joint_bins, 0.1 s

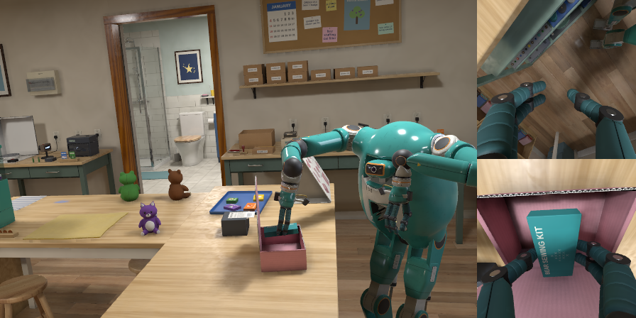R joints 97 28 -75 59 78 -89 -1, 612 -77 117, 18 -15 -97, 61 79 -1, 53, tips 0 -36 145, 12 35 147, -12 35 147. L joints 60 76 -38 132 85 -97 67, 369 257 136, 13 1 -99, -99 0 -13, 32, tips 0 25 146, 12 -24 147, -12 -25 147. Torso joints 477. Base. Camera 1637 1180 732, -55 -81 -21, -81 58 -8

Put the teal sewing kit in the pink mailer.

128 127 128 127 128 128 128 77 128 128 128 128 128 128 128 128 128 127 129 128 128 128 129 127 66 128 128 128 128 128 128 128 128 128 128 128 128 128
